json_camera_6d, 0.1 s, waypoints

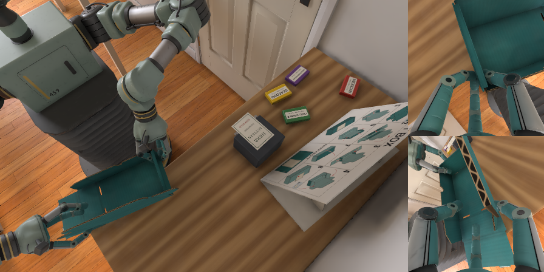R -333 220 693, 72 -21 66, -22 84 50, 56, tips 0 -36 146, 31 18 146, -31 18 147. L -137 61 766, 10 76 64, -86 39 -32, 5, tips 0 18 146, 8 -3 145, -3 -5 145. Base. Camera 804, -7 -42 -90
{"right": {"position": [-0.333, 0.220, 0.693], "rotation": [0.657, 0.506, -0.559, -0.217, 0.837, 0.503], "gripper": 0.056, "thumb": [0.000, -0.036, 0.146], "index": [0.031, 0.018, 0.146], "middle": [-0.031, 0.018, 0.147]}, "left": {"position": [-0.137, 0.061, 0.766], "rotation": [0.497, 0.520, -0.695, -0.862, 0.390, -0.324], "gripper": 0.005, "thumb": [0.000, 0.018, 0.146], "index": [0.008, -0.003, 0.145], "middle": [-0.003, -0.005, 0.145]}, "base": [0.000, 0.000, 0.000]}

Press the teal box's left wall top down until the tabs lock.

{"right": {"position": [-0.309, 0.263, 0.692], "rotation": [0.639, 0.581, -0.505, -0.267, 0.783, 0.562], "gripper": 0.056, "thumb": [0.000, -0.035, 0.147], "index": [0.031, 0.018, 0.146], "middle": [-0.031, 0.018, 0.147]}, "left": {"position": [-0.163, 0.106, 0.741], "rotation": [-0.097, 0.545, -0.833, -0.978, -0.207, -0.021], "gripper": 0.014, "thumb": [0.000, -0.004, 0.134], "index": [-0.017, 0.010, 0.126], "middle": [0.019, 0.011, 0.124]}, "base": [0.000, 0.000, 0.000]}
